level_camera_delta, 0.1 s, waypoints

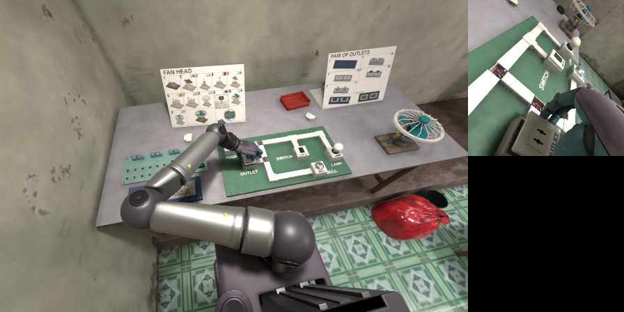R 71 714 460, 14 99 -10, 97 -12 19, 53, tips 15 13 124, 24 81 126, 6 81 125, -10 43 56, -22 42 51. Base. Camera 1607, 0 83 55, 100 0 0

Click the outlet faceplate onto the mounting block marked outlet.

R500502500500498500485t501522496i499489499m500489498r500500500l501499501 B500500500
